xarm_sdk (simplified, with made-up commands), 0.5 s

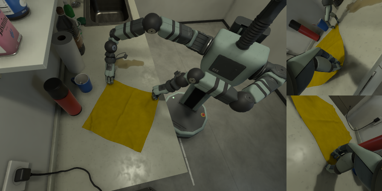R 461 -545 14, 1 1 -100, 90 44 1, 31, tips 13 17 104, 17 61 105, 4 61 105, -10 61 102. L 416 -251 50, 1 0 -100, -55 83 -1, 0, tips 12 -31 106, 17 -42 105, 4 -40 106, -10 -38 102. Camera 822 -136 755, -44 -22 -87, -55 83 7
right.set_servo_cartesian([461.2, -545.2, 13.7, 179.4, -0.5, 115.8])
right.set_gripper_position(325)
right.move_thumb(12.6, 17.4, 104.2)
right.move_index(17.5, 60.9, 105.2)
right.move_middle(3.7, 60.7, 105.0)
right.move_ring(-10.4, 61.1, 102.4)
left.set_servo_cartesian([416.2, -250.9, 49.9, -179.5, 0.5, -146.4])
left.set_gripper_position(0)
left.move_thumb(12.3, -31.4, 105.9)
left.move_index(17.0, -41.5, 105.3)
left.move_middle(3.5, -39.7, 106.3)
left.move_ring(-10.3, -38.2, 102.2)

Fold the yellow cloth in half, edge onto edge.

right.set_servo_cartesian([461.2, -544.4, 9.2, 179.4, -0.5, 115.8])
right.set_gripper_position(141)
right.move_thumb(12.3, 22.1, 104.2)
right.move_index(17.4, 56.6, 105.1)
right.move_middle(3.7, 56.4, 104.8)
right.move_ring(-10.4, 56.1, 102.4)
left.set_servo_cartesian([416.0, -250.7, 50.1, -179.5, 0.5, -146.4])
left.move_thumb(13.9, -48.6, 100.5)
left.move_index(16.5, -33.3, 102.5)
left.move_middle(4.1, -35.2, 103.6)
left.move_ring(-10.3, -38.7, 102.2)
